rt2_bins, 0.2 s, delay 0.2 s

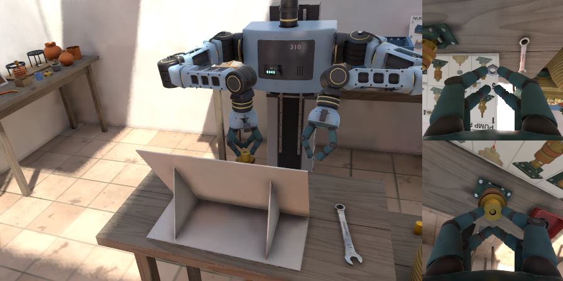R 461 -62 946, 0 0 -100, 41 -91 0, 25, tips 19 -20 131, 19 21 131, -19 6 126, -19 -6 126. L 471 146 957, 55 -13 -82, 11 99 -8, 13, tips 19 15 131, 19 -15 131, -19 -11 129, -19 10 129. Base. Camera 1336 197 1503, -80 -34 -50, -34 94 -9

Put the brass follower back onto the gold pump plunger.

0 127 128 126 128 128 128 233 128 128 128 128 128 128 128 128 128 128 128 128 128 128 128 128 128 128 255 128 128 128 128 126 129 128 126 128 128 130 128 128 128 128
